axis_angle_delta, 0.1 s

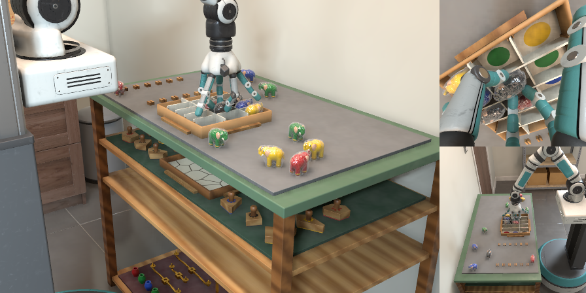R 503 -6 62, 0 0 -100, -11 99 0, 31, tips 0 -23 147, 108 -36 134, 13 19 147, -14 19 147, -104 -34 137. Base. Camera -309 -1164 522, 53 76 -38, 82 -57 0

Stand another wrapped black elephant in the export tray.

position: 0.0 0.0 0.1; gripper: 1.5; thumb: 0.0 0.3 -0.2; index: 0.0 0.0 0.0; middle: -0.2 -0.3 -0.1; ring: 0.2 -0.3 -0.1; little: -0.3 -0.1 -0.3
base: 0.0 0.0 0.0
